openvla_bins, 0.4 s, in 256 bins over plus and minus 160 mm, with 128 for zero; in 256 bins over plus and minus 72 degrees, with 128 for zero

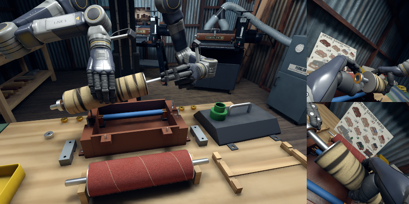R -139 -27 515, -3 88 47, 24 46 -85, 65, tips 16 7 124, 21 87 125, 4 88 125, -12 88 122, -27 85 109. L 34 -82 526, -96 28 -7, -11 -13 99, 25, tips 13 -26 124, 23 -64 125, 6 -69 126, -10 -43 56, -22 -41 51. Base. Camera 397, 0 -88 -48

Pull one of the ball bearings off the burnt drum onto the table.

128 128 128 128 128 128 134 128 128 128 128 128 128 128 128 128 128 128 128 128 128 128 126 129 127 128 128 128 71 127 153 137 130 115 132 128 113 134 128 128 128 128 128 128 128 128 128
